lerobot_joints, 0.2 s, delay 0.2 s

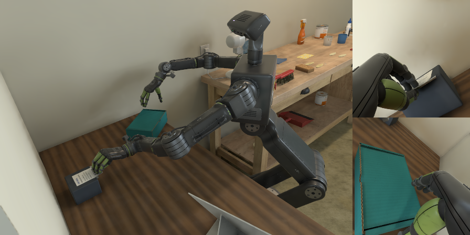R joints 83 27 -80 73 98 -52 -20, 597 -28 134, 4 13 -99, 48 87 13, 96, tips 15 -12 123, 21 106 124, 4 106 125, -12 106 122, -27 103 103. L joints 65 53 -92 80 -12 -88 113, 597 520 79, 41 67 -62, -33 -52 -79, 0, tips 15 -42 123, 21 -56 125, 5 -58 124, -13 -55 122, -28 -55 109. Torso joints 353. Base. Camera -109 1133 778, 38 -78 -49, -92 -38 -10
{"right_j1.pos": 82.6, "right_j2.pos": 27.0, "right_j3.pos": -80.3, "right_j4.pos": 72.9, "right_j5.pos": 97.7, "right_j6.pos": -51.7, "right_j7.pos": -20.3, "right_grip.pos": 100, "right_thumb_x.pos": 15.1, "right_thumb_y.pos": -12.2, "right_thumb_z.pos": 122.9, "right_index_x.pos": 21.1, "right_index_y.pos": 105.6, "right_index_z.pos": 124.2, "right_middle_x.pos": 4.2, "right_middle_y.pos": 106.0, "right_middle_z.pos": 124.9, "right_ring_x.pos": -12.2, "right_ring_y.pos": 106.4, "right_ring_z.pos": 121.8, "right_little_x.pos": -27.5, "right_little_y.pos": 103.1, "right_little_z.pos": 102.9, "left_j1.pos": 64.7, "left_j2.pos": 52.6, "left_j3.pos": -91.5, "left_j4.pos": 80.0, "left_j5.pos": -11.7, "left_j6.pos": -88.2, "left_j7.pos": 113.5, "left_grip.pos": 0, "left_thumb_x.pos": 14.7, "left_thumb_y.pos": -42.0, "left_thumb_z.pos": 122.9, "left_index_x.pos": 21.0, "left_index_y.pos": -56.5, "left_index_z.pos": 124.7, "left_middle_x.pos": 4.7, "left_middle_y.pos": -57.6, "left_middle_z.pos": 124.0, "left_ring_x.pos": -12.6, "left_ring_y.pos": -55.0, "left_ring_z.pos": 121.5, "left_little_x.pos": -27.6, "left_little_y.pos": -55.4, "left_little_z.pos": 109.3, "t1.pos": 352.9, "forward.pos": 0.0, "left.pos": 0.0, "turn_left.pos": 0.0}

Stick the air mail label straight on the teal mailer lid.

{"right_j1.pos": 82.6, "right_j2.pos": 27.1, "right_j3.pos": -80.3, "right_j4.pos": 73.2, "right_j5.pos": 97.7, "right_j6.pos": -51.7, "right_j7.pos": -20.2, "right_grip.pos": 100, "right_thumb_x.pos": 15.1, "right_thumb_y.pos": -12.5, "right_thumb_z.pos": 123.4, "right_index_x.pos": 20.9, "right_index_y.pos": 105.6, "right_index_z.pos": 124.3, "right_middle_x.pos": 4.2, "right_middle_y.pos": 105.9, "right_middle_z.pos": 124.9, "right_ring_x.pos": -12.2, "right_ring_y.pos": 106.5, "right_ring_z.pos": 121.7, "right_little_x.pos": -27.8, "right_little_y.pos": 104.7, "right_little_z.pos": 102.6, "left_j1.pos": 66.1, "left_j2.pos": 54.2, "left_j3.pos": -90.4, "left_j4.pos": 83.0, "left_j5.pos": -10.9, "left_j6.pos": -88.9, "left_j7.pos": 110.9, "left_grip.pos": 0, "left_thumb_x.pos": 14.8, "left_thumb_y.pos": -48.3, "left_thumb_z.pos": 120.8, "left_index_x.pos": 20.4, "left_index_y.pos": -47.7, "left_index_z.pos": 121.2, "left_middle_x.pos": 4.3, "left_middle_y.pos": -55.1, "left_middle_z.pos": 123.3, "left_ring_x.pos": -12.6, "left_ring_y.pos": -52.0, "left_ring_z.pos": 120.5, "left_little_x.pos": -27.7, "left_little_y.pos": -55.2, "left_little_z.pos": 109.2, "t1.pos": 352.8, "forward.pos": 0.0, "left.pos": 0.0, "turn_left.pos": 0.0}
